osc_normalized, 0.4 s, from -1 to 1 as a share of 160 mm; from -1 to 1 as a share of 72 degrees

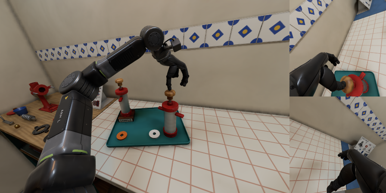R 528 -219 1140, 0 0 -100, 100 0 0, 96, tips 15 -12 123, 21 106 124, 4 106 125, -13 107 122, -28 104 102. L 531 303 1118, 0 0 -100, -96 28 0, 61, tips 15 -9 124, 24 -84 125, 7 -85 125, -10 -40 66, -22 -39 60. Head 47 21. Camera 137 68 1304, 58 68 -45, 72 -69 -11

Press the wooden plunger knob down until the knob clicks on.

[-0.001, -0.004, 0.000, 0.000, 0.000, 0.000, -1.00, 0.000, 0.000, 0.000, 0.000, 0.000, 0.000, 0.000, 0.000, 0.000, 0.000, 0.000, 0.000, 0.000, 0.000, 0.000, -0.004, -0.008, -0.058, 0.000, 0.000, 0.000, -0.25, -0.001, -0.006, 0.000, 0.000, 0.000, 0.000, 0.000, 0.000, 0.000, 0.000, 0.000, 0.000, 0.000, 0.000, 0.000, 0.000, 0.000]
